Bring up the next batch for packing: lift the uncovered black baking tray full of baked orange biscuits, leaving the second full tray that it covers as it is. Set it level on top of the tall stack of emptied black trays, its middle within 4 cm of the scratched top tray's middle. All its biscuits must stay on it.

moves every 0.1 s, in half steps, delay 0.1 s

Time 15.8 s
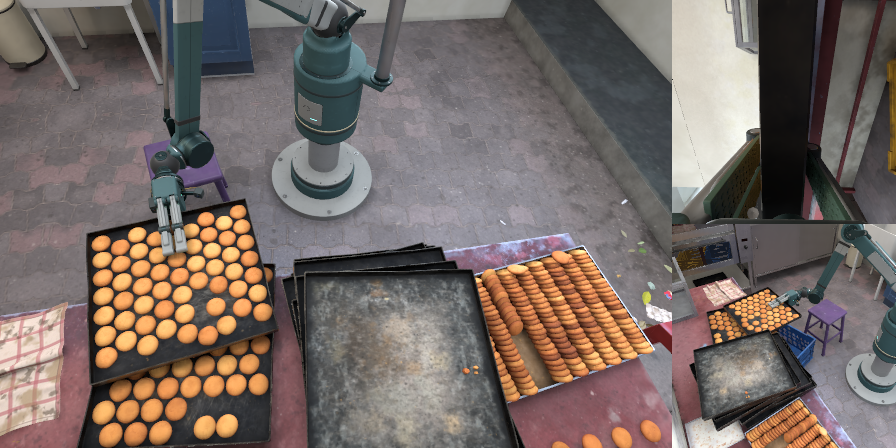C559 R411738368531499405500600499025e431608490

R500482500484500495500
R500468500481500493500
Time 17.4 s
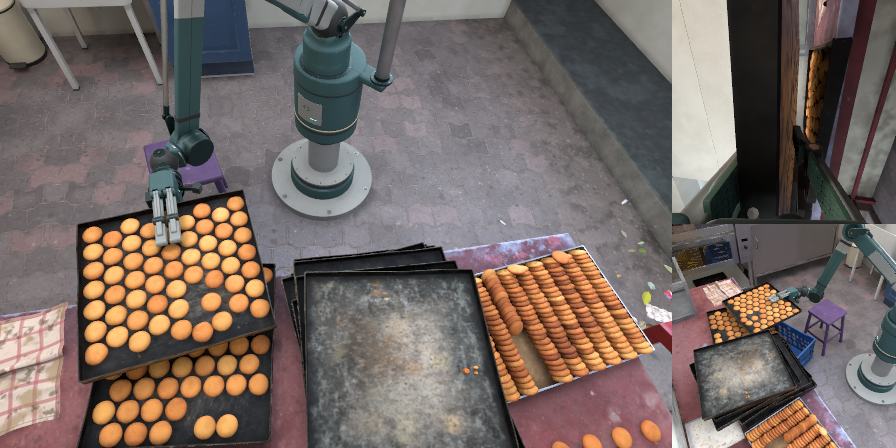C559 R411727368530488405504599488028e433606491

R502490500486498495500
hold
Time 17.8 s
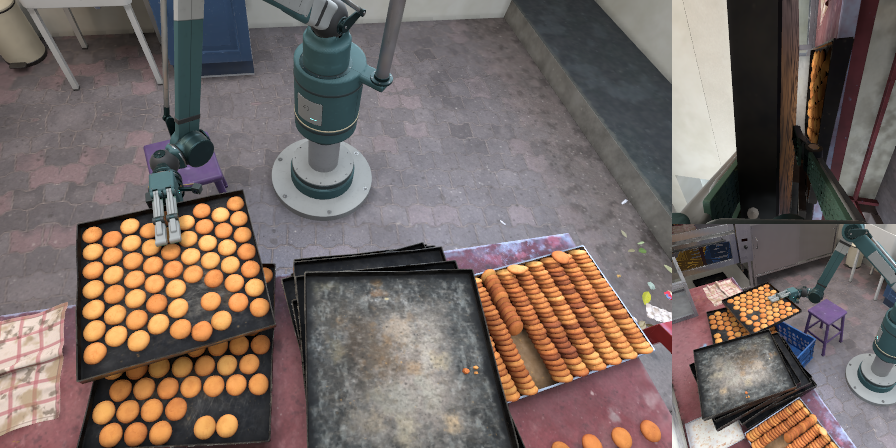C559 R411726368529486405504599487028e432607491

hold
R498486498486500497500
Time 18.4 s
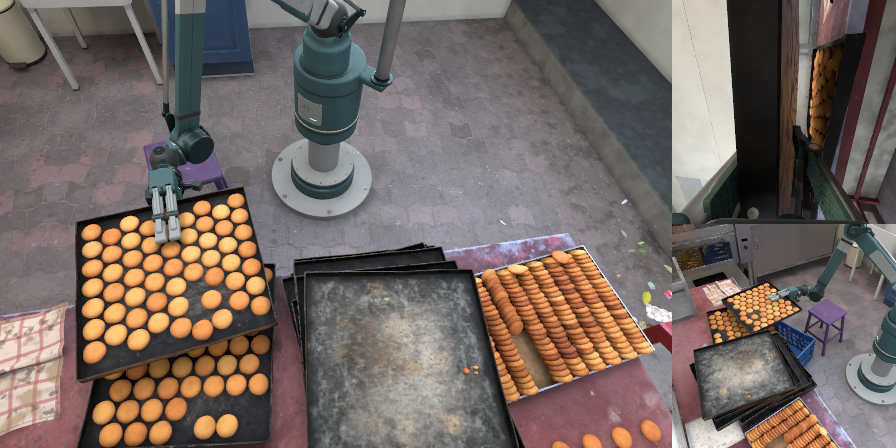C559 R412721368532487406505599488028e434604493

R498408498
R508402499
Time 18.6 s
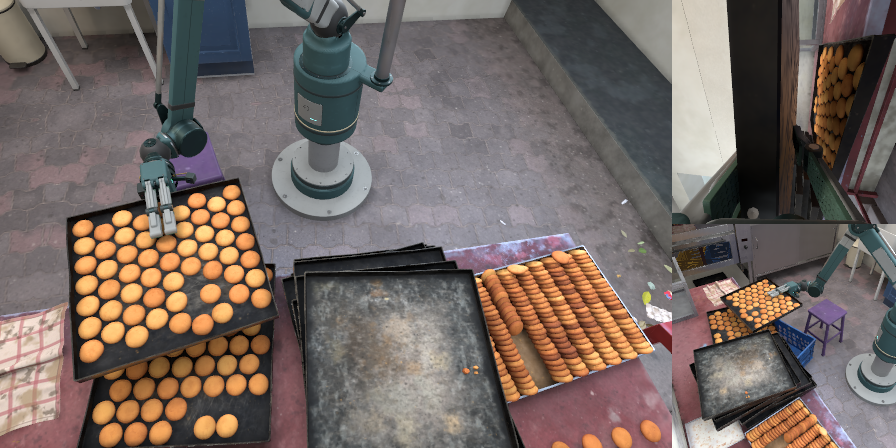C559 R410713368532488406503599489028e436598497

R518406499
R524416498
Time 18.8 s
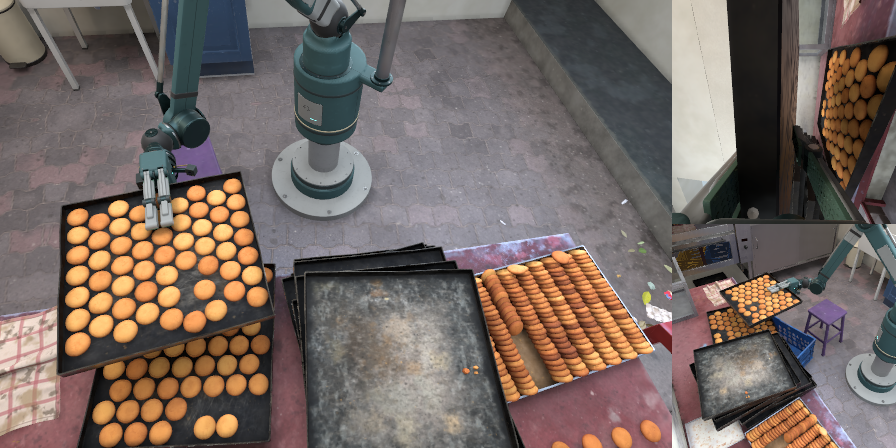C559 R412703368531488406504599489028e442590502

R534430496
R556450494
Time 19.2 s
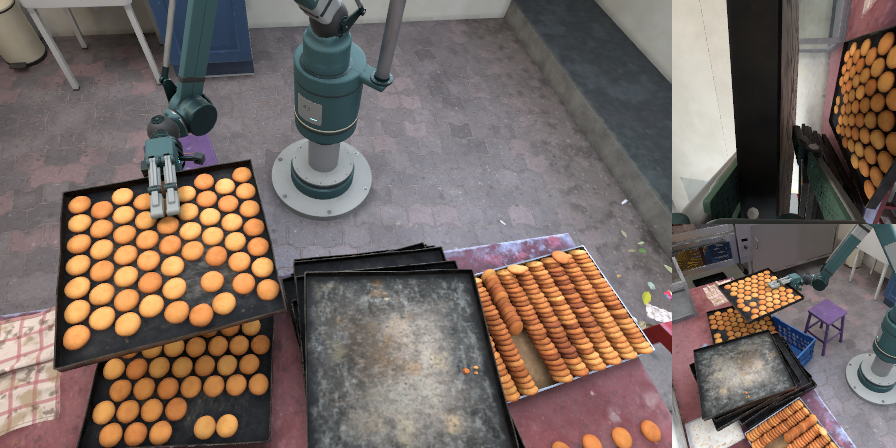C559 R421691367529486405504599487027e452580508

R596490491488492497500
R604494490
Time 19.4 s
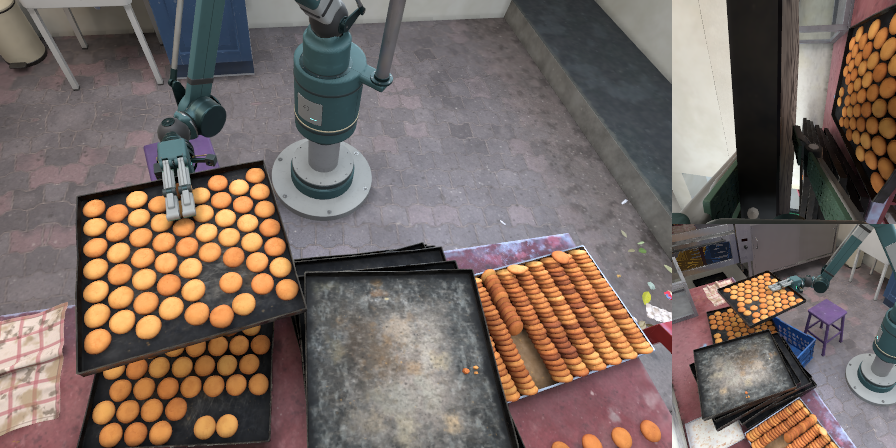C559 R431691366530486406504599487028e456579507

R610494490
R612494490490490497500
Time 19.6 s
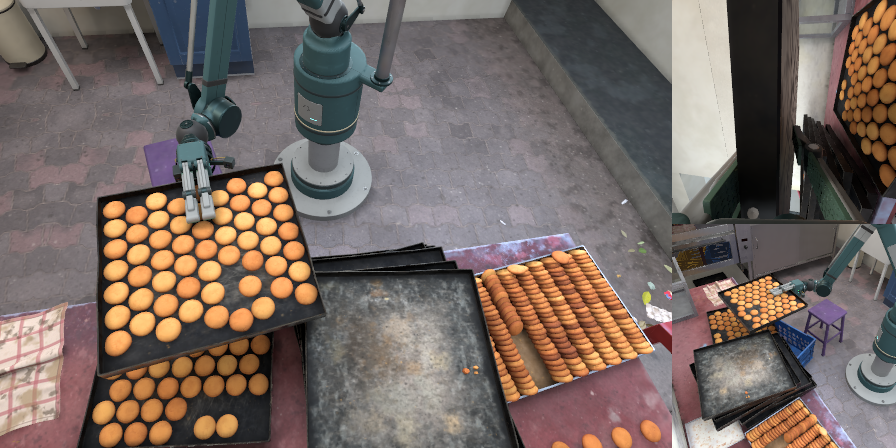C559 R442691365529486405504599486028e462578506

R610492490
R609492488
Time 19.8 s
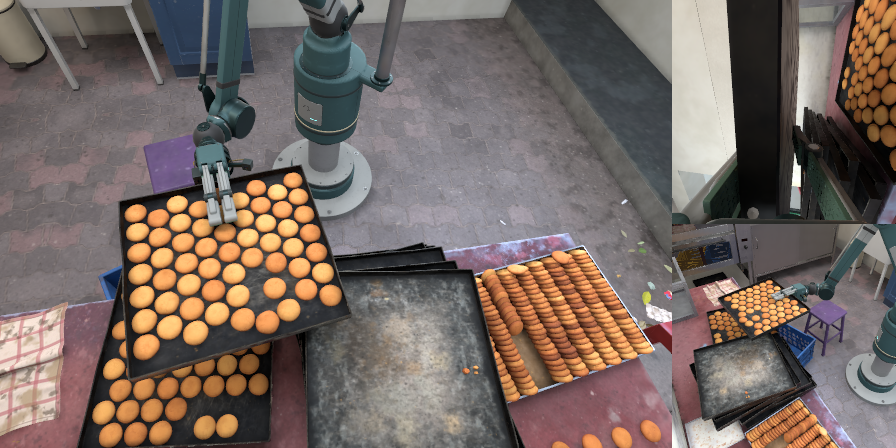C559 R454691363531486406505599487028e467576505

R610492490488494497500
R612494492
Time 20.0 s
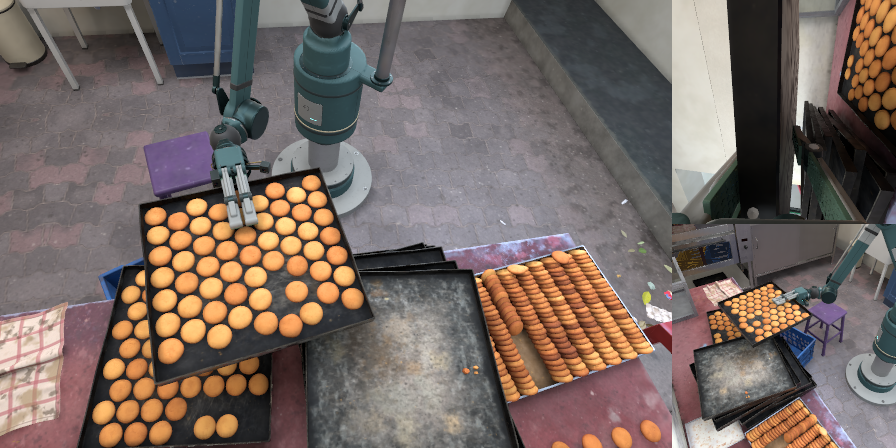C559 R466691362529486405504599487028e473575504

R610494490490488497500
R609492488
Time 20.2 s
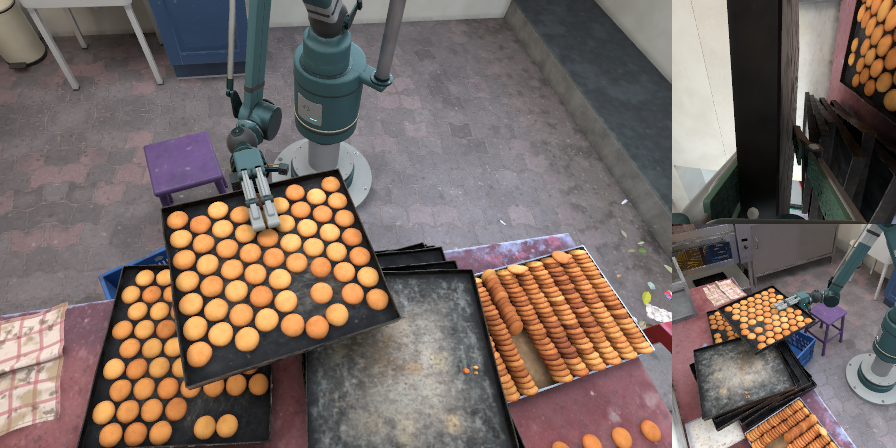C559 R478691361532486406505599487028e479574503

R610492490488494497500
R614494492488490497500
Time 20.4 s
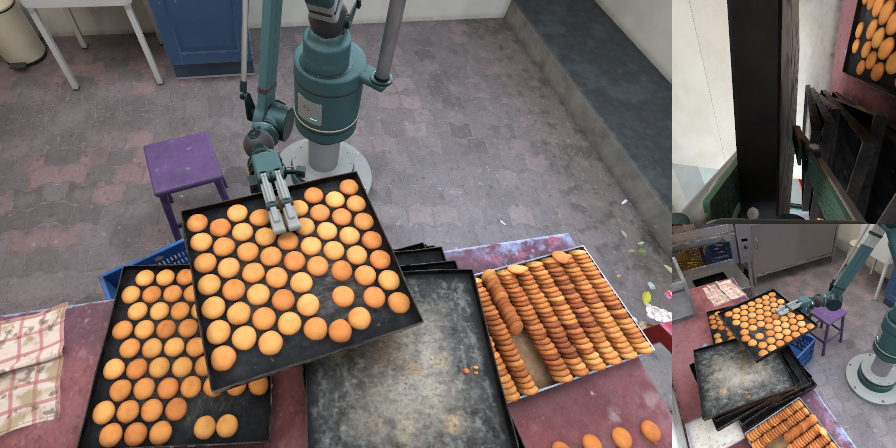C559 R490691360531486406504599487028e485573502

R609494488
R609494488
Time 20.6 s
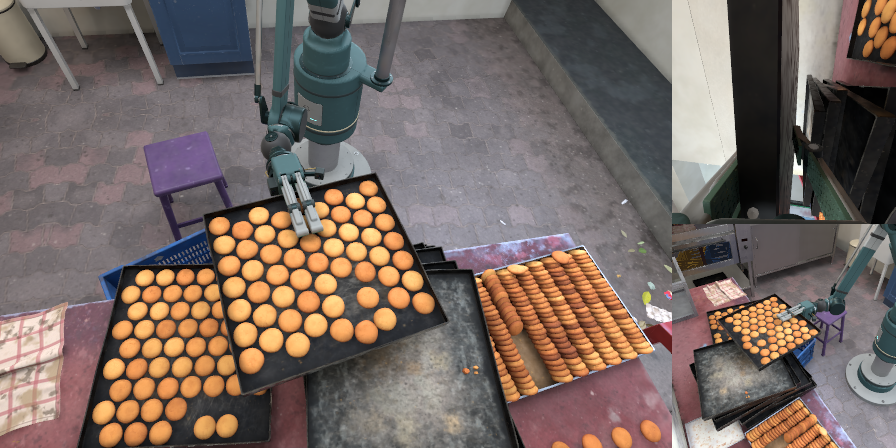C559 R502691359533486407505599487028e491573500

R610494490490494497500
R614494492490488497500
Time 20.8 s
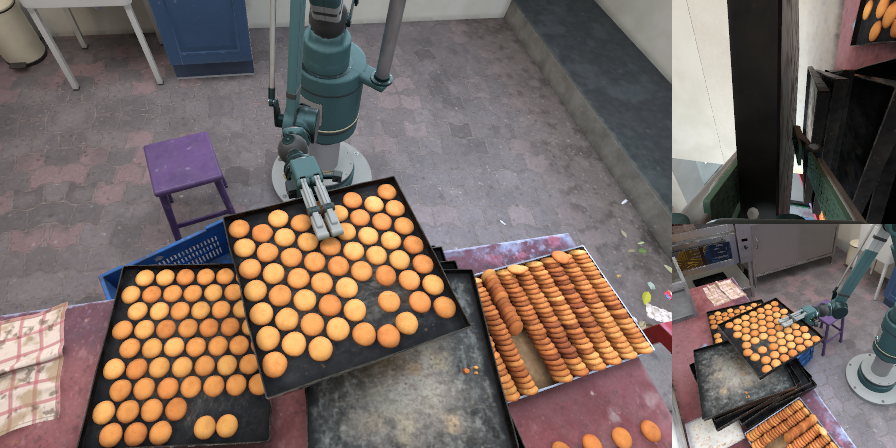C559 R514691357531486406504599487028e497573500

R610494490
R607494488
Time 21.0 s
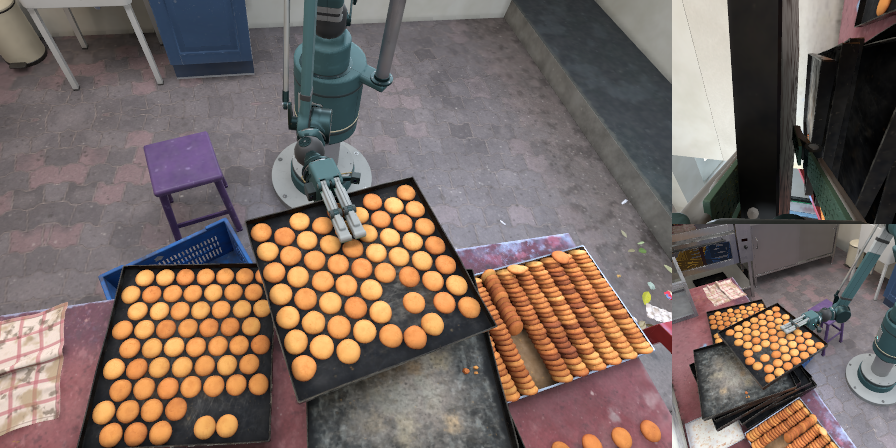C559 R526691356535486407505599487028e503573499

R603494488488498497500
R604496492
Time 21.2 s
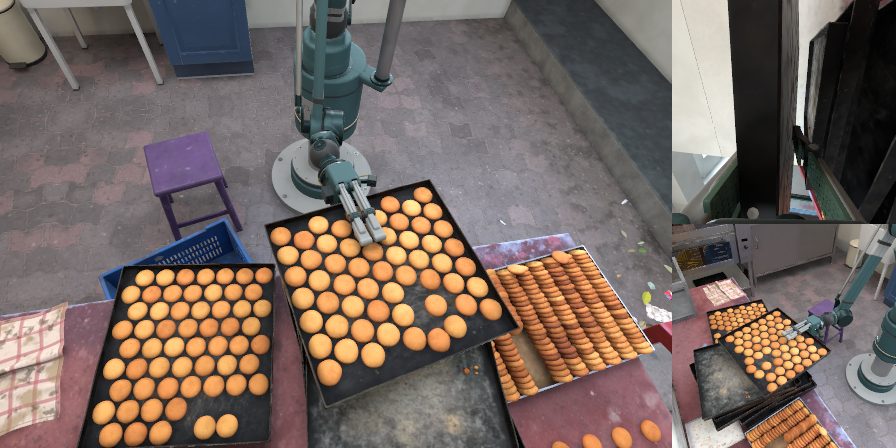C559 R537691355533486407504599487028e509573499

R594496491
R578494490
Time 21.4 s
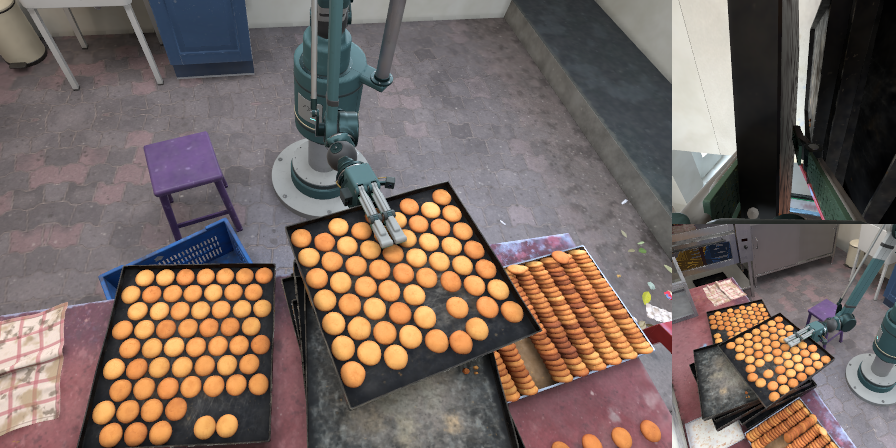C559 R548691354535486407505599487028e515574498

R562494494488494497500
R544498497
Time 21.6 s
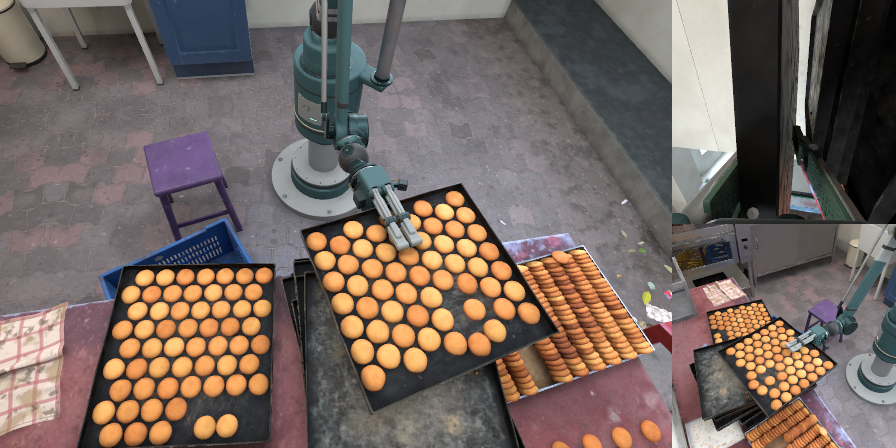C559 R556691353535486407505599487028e519574498

R530504498
R512510497
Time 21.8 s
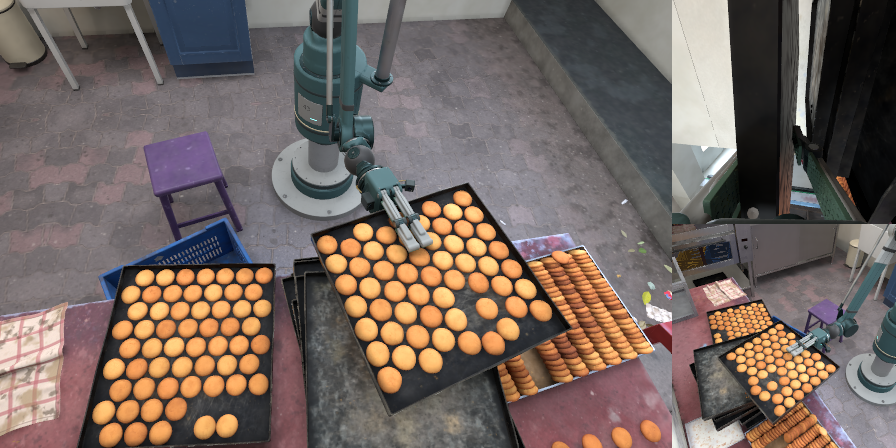C559 R561692353538485409506599487028e521575497

R506516500
R506516500
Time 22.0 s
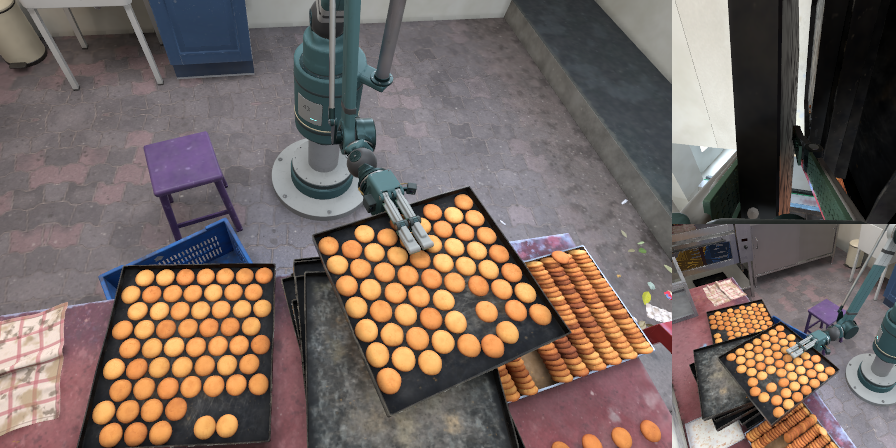C559 R562694352535485407505599486028e523576495

R502516498490492497500
R494514496
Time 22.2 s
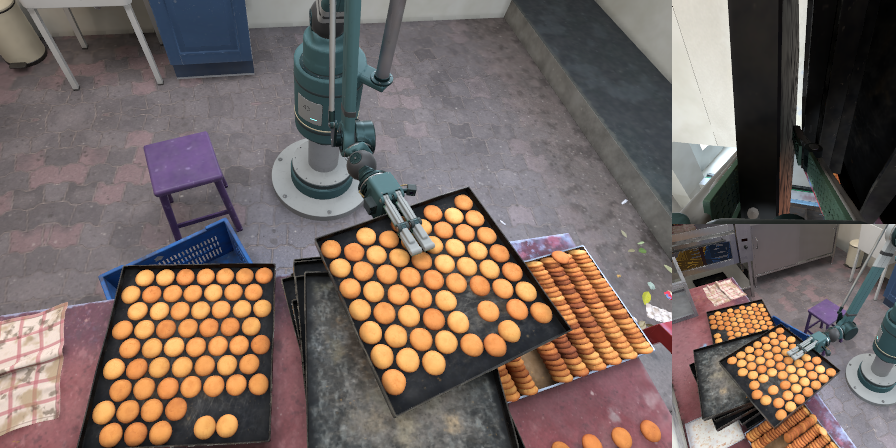C559 R563696352539485409506599486028e523578492

R500514500
hold
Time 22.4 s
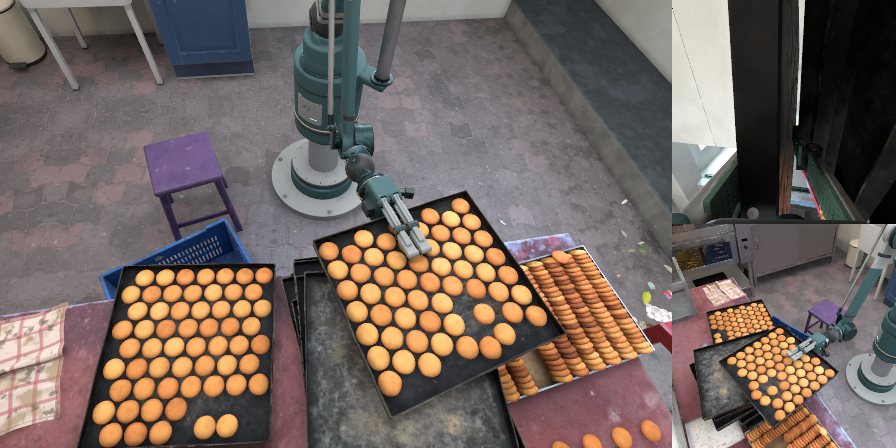C559 R562699352536486408505599487028e523580490

R504496500
R496494498494496498500
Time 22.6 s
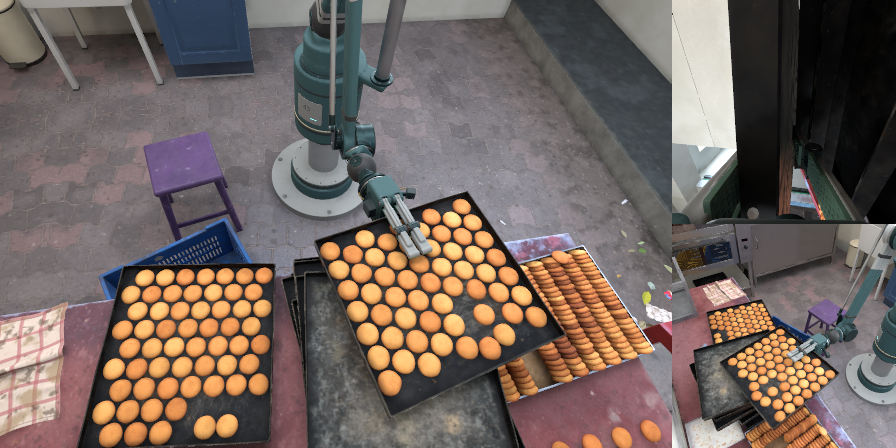C559 R563699353538486409506599487028e524580490

R502500500500502502500
R502492502504500502500
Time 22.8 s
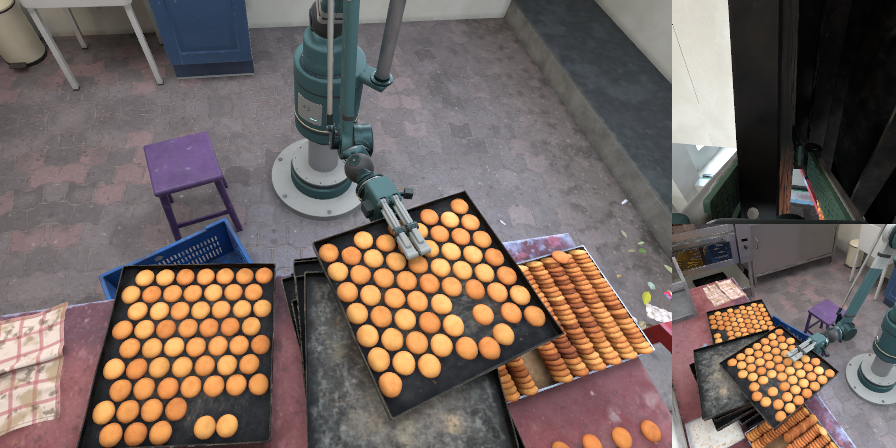C559 R562700352538488408504599489027e523580490

R500500500512498505511
R498502500512498505500
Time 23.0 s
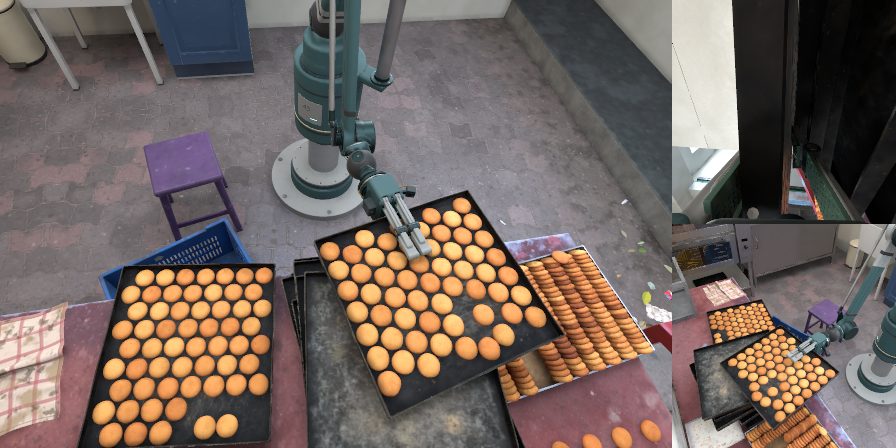C559 R563700352538493408503600493024e523578493

R498498502508500505500
R496494500504500502500
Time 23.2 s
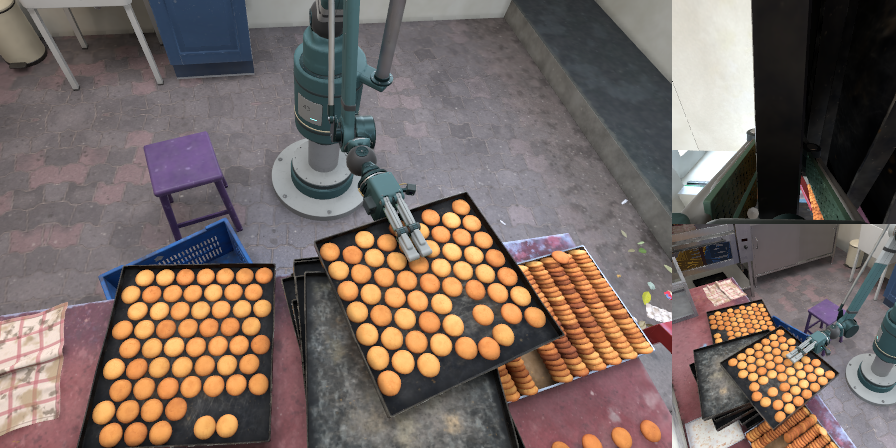C559 R563701352538499408501600499024e522575497

R496494502500500500500
hold
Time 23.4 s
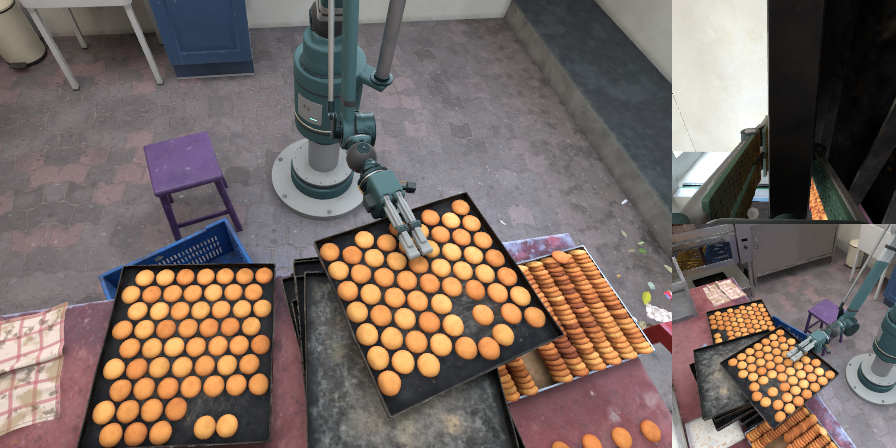C559 R562700352538500408500600501037e521573499

R500500500
hold
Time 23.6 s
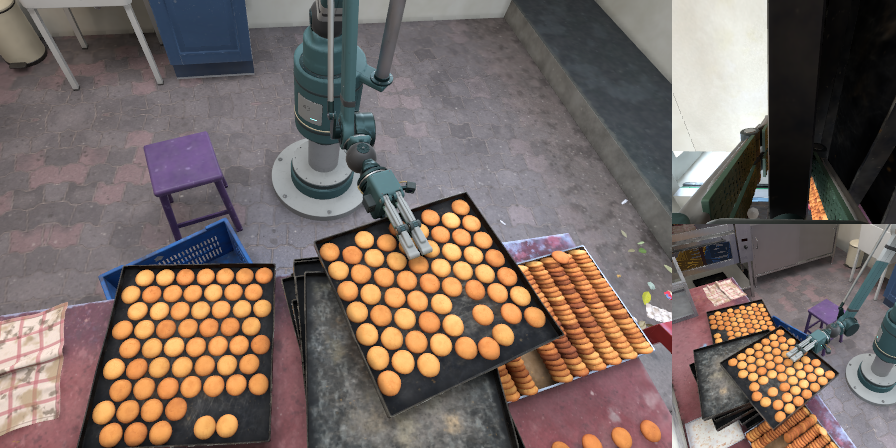C559 R562700353538500408500600500037e521573499

hold
hold
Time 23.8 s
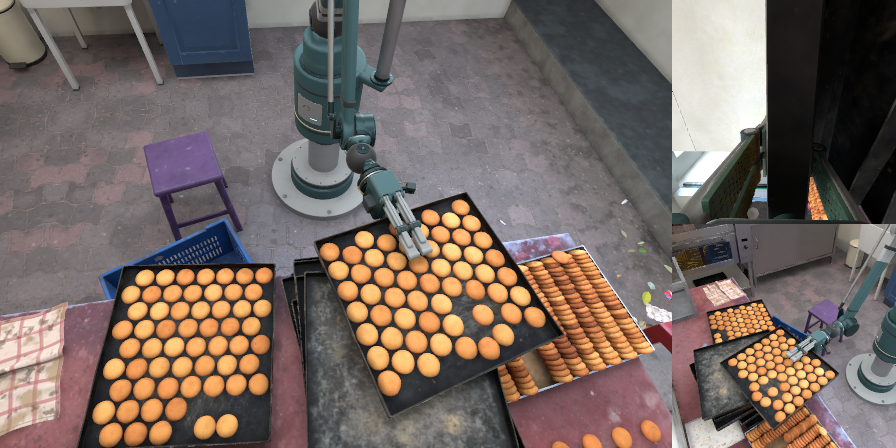C559 R562700352538500408500600500037e521574499

hold
hold
R498500500
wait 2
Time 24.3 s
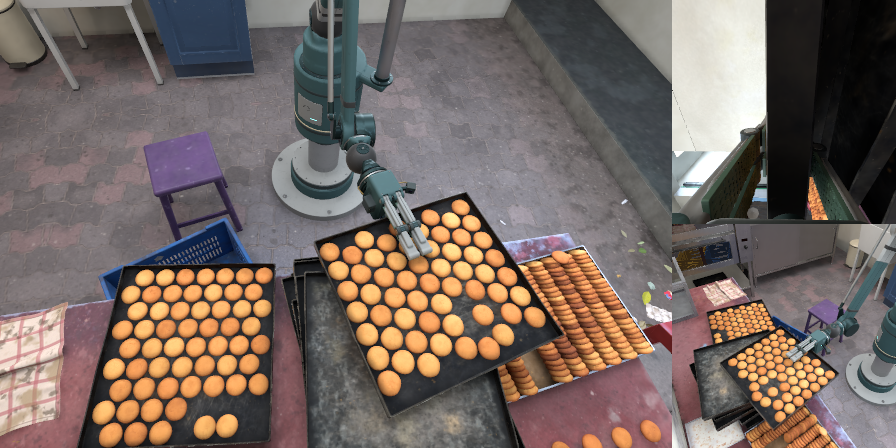C559 R562700352538500408500600500037e521574499

hold
R497500508
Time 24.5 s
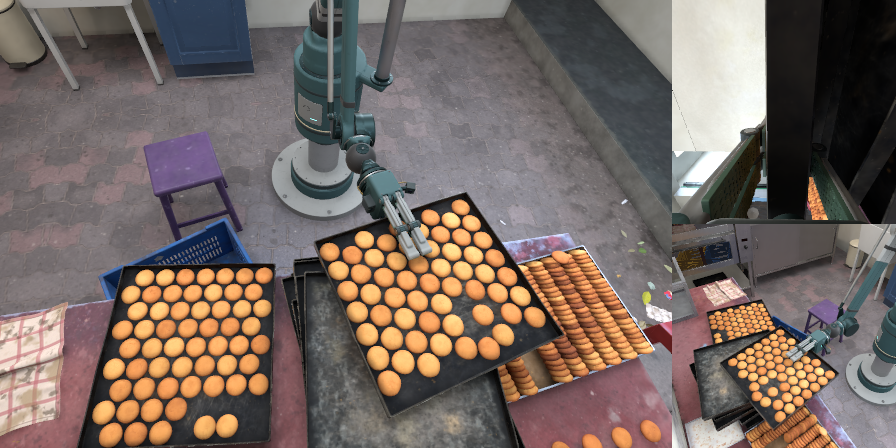C559 R562700352538500408500600500037e521574499

R490500523
R479500548
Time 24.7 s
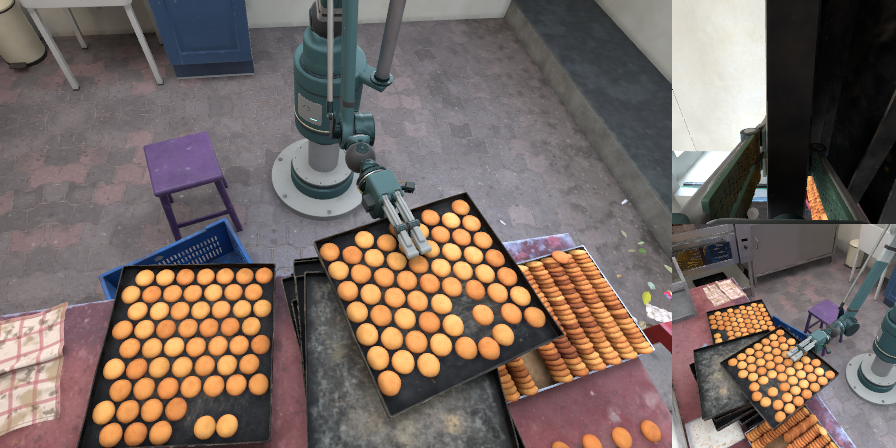C559 R561700354538500408500600500037e521573499

R473500566
R469500574502500502500
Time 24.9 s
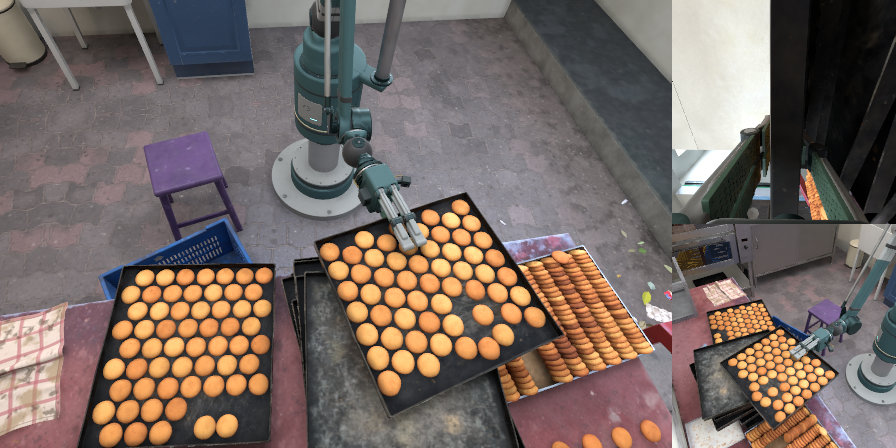C559 R559700360538500408500600500037e520572500

R469500572506500502500
R475498564514500505500
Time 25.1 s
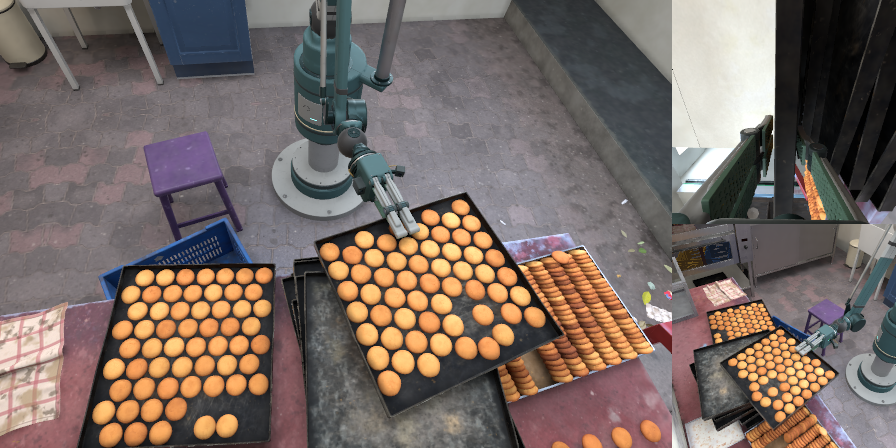C559 R556700368538501408499600500037e519570504

R480498554521500509500
R485498547523500510500
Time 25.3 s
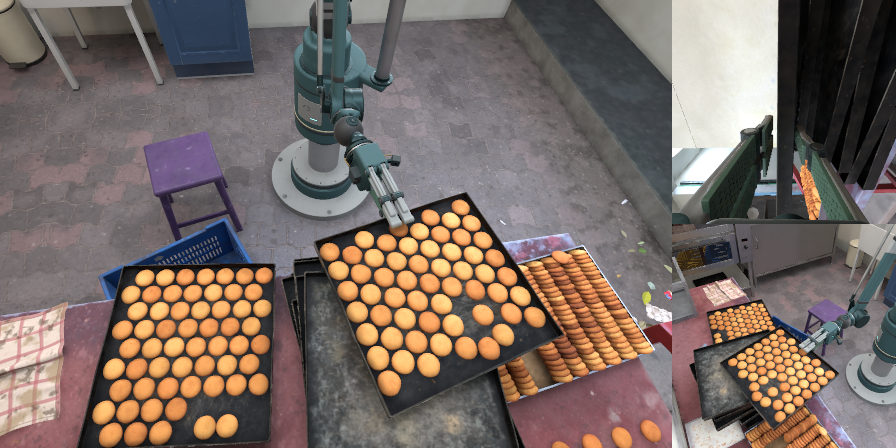C559 R553700375538507408497600506037e517566510

R500498534525500510500
R516494527525500510500
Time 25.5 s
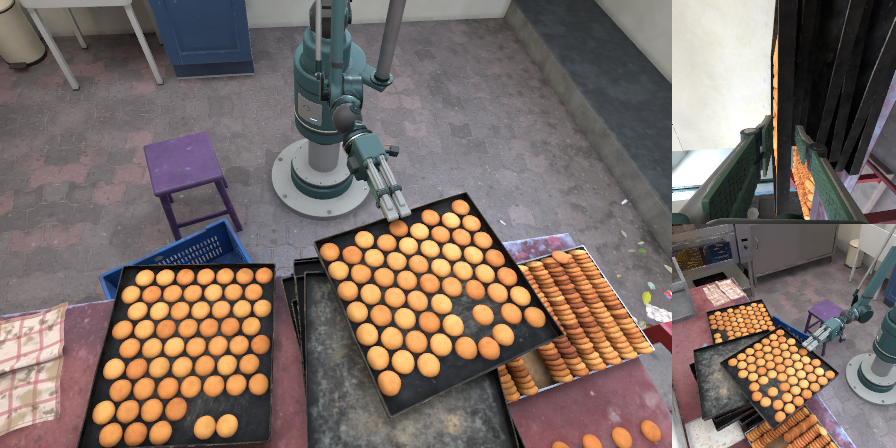C559 R552700380538516409494599515037e515561521

R530492524527500512500
R546492527529500512500
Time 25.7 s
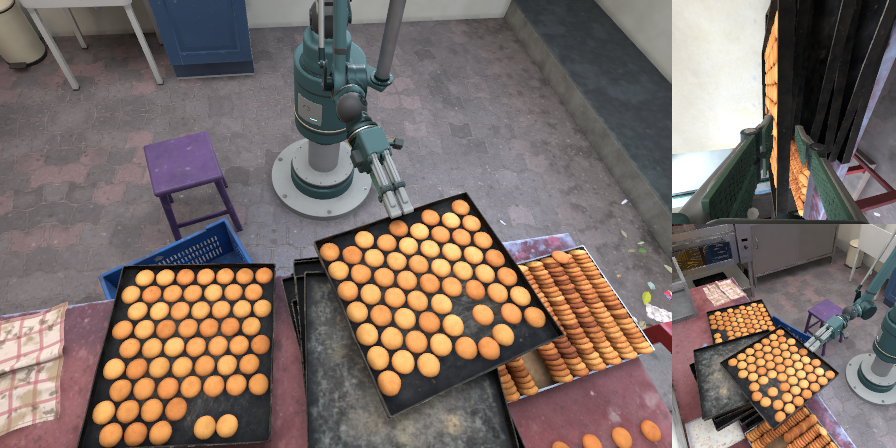C559 R554699382537527411490596525037e515557531

R558492528529500512500
R566490527531500512500
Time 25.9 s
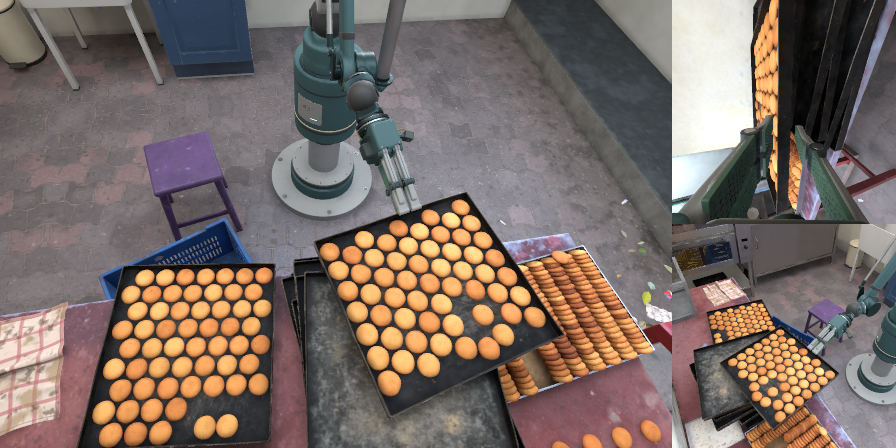C559 R560698385536539415485592536037e515554543

R568486529533500514500
R566486529533500514500
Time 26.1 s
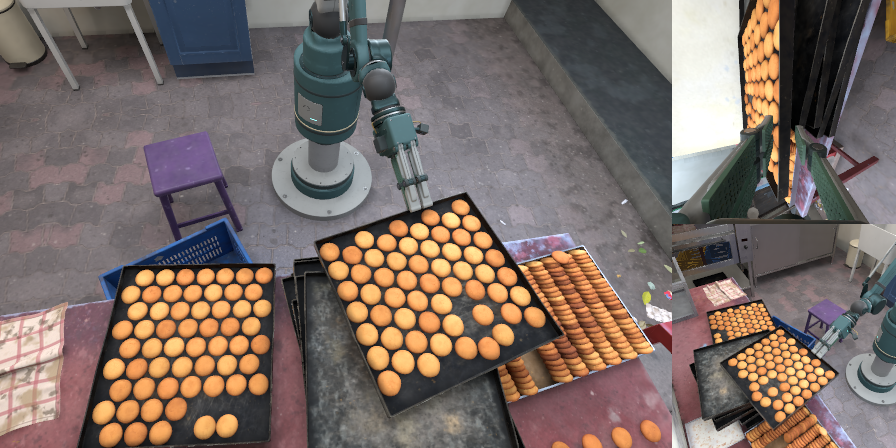C559 R568697388533551421481586547037e515552553

R558488526531498512500
R539492517525498508500
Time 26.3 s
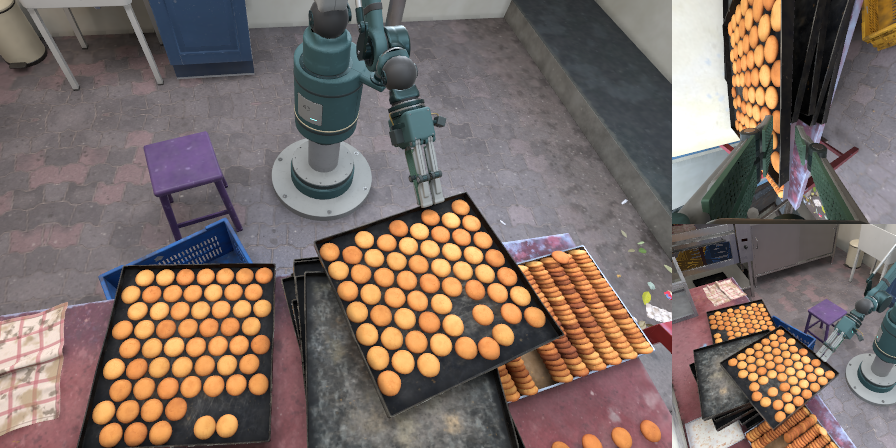C559 R575695391529563428476578558037e515550560

R519496509514498505500
R506500504506498502500
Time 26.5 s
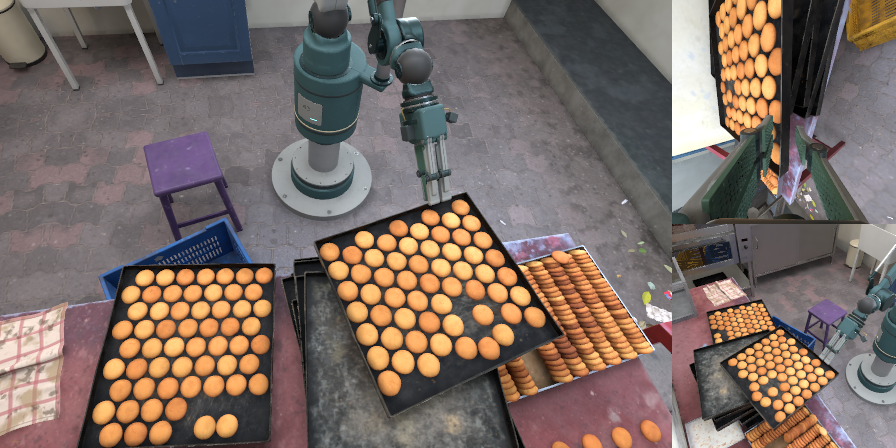C559 R578694393526570433474572565037e515550563

hold
R502500500500498498500
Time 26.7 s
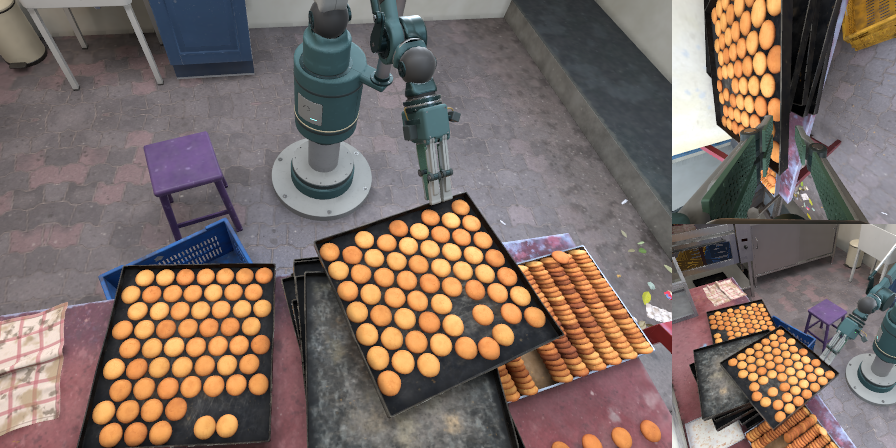C559 R579694393526571435473570566037e515550563

hold
hold
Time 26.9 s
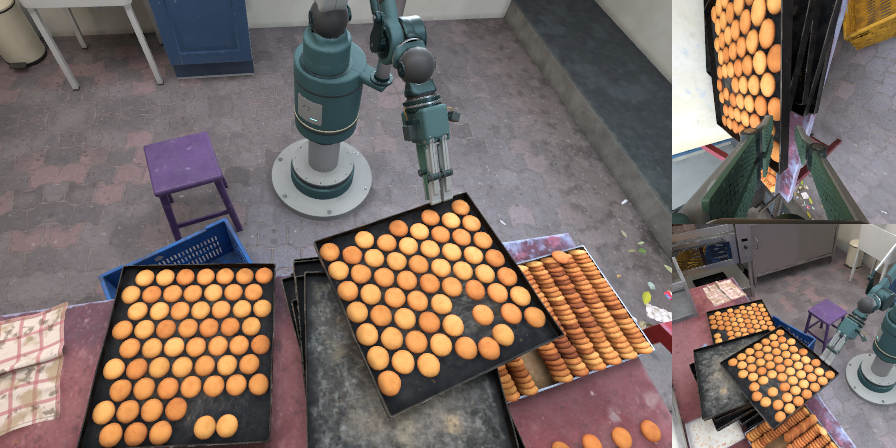C559 R579694393527571435473571565037e515550563

R500504496
R501508492
